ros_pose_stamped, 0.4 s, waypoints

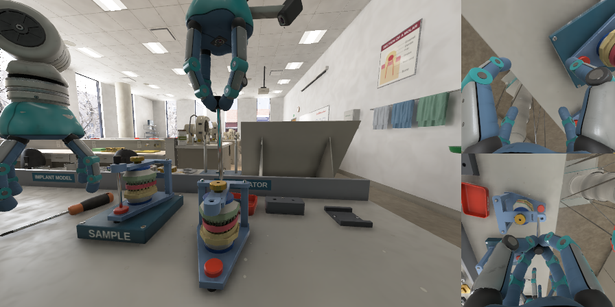R 381 -7 254, 0 0 -100, -59 81 0, 8, tips 0 -8 122, 9 0 123, 0 13 123, -12 0 123. L 425 257 129, 0 -1 -100, 100 3 0, 96, tips 0 55 123, 54 0 123, 0 -54 123, -55 0 123. Base. Camera 169 -6 207, 99 -7 -11, -7 -100 0
right_pose: {position: {x: 0.3813, y: -0.0069, z: 0.2545}, orientation: {x: -0.312, y: 0.950, z: 0.001, w: 0.000}}
right_gripper: {position: 0.0078}
right_thumb: {thumb_x: 0.0000, thumb_y: -0.0083, thumb_z: 0.1220}
right_index: {index_x: 0.0092, index_y: 0.0000, index_z: 0.1225}
right_middle: {middle_x: 0.0000, middle_y: 0.0130, middle_z: 0.1225}
right_ring: {ring_x: -0.0115, ring_y: 0.0000, ring_z: 0.1229}
left_pose: {position: {x: 0.4250, y: 0.2573, z: 0.1285}, orientation: {x: 0.696, y: 0.718, z: -0.002, w: 0.004}}
left_gripper: {position: 0.0958}
left_thumb: {thumb_x: 0.0000, thumb_y: 0.0549, thumb_z: 0.1231}
left_index: {index_x: 0.0542, index_y: 0.0000, index_z: 0.1230}
left_middle: {middle_x: 0.0000, middle_y: -0.0544, middle_z: 0.1231}
left_ring: {ring_x: -0.0552, ring_y: 0.0000, ring_z: 0.1233}
base: {forward: 0.0000, left: 0.0000, turn_left: 0.000}

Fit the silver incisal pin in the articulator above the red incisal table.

right_pose: {position: {x: 0.3717, y: 0.0035, z: 0.2393}, orientation: {x: -0.312, y: 0.950, z: 0.003, w: -0.001}}
right_gripper: {position: 0.0000}
right_thumb: {thumb_x: 0.0000, thumb_y: 0.0052, thumb_z: 0.1135}
right_index: {index_x: -0.0138, index_y: 0.0000, index_z: 0.1065}
right_middle: {middle_x: 0.0000, middle_y: -0.0100, middle_z: 0.1075}
right_ring: {ring_x: 0.0123, ring_y: 0.0000, ring_z: 0.1067}
left_pose: {position: {x: 0.4251, y: 0.2570, z: 0.1286}, orientation: {x: 0.696, y: 0.718, z: -0.002, w: 0.004}}
left_gripper: {position: 0.0960}
left_thumb: {thumb_x: 0.0000, thumb_y: 0.0549, thumb_z: 0.1232}
left_index: {index_x: 0.0547, index_y: 0.0000, index_z: 0.1226}
left_middle: {middle_x: 0.0000, middle_y: -0.0547, middle_z: 0.1231}
left_ring: {ring_x: -0.0556, ring_y: 0.0000, ring_z: 0.1231}
base: {forward: -0.0001, left: 0.0000, turn_left: 0.000}
